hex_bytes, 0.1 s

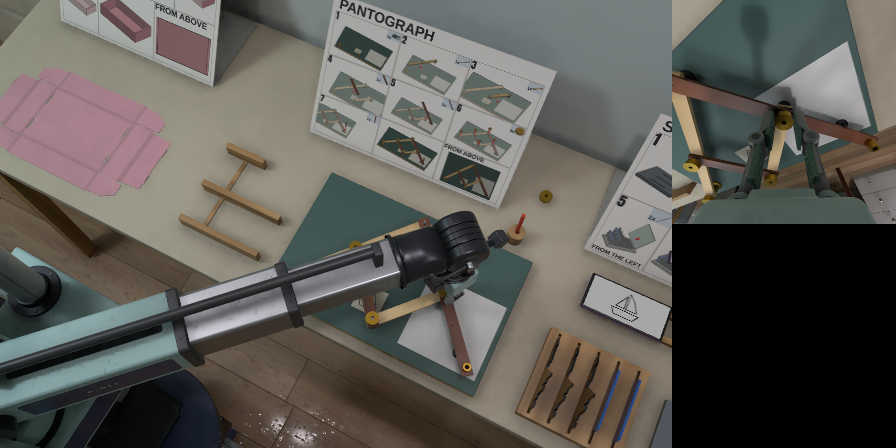R 138 1170 379, 0 100 0, 54 0 -84, 24. Base. Camera 1239, -5 92 40, 100 5 0

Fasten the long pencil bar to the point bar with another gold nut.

80080080080180053B990800800800
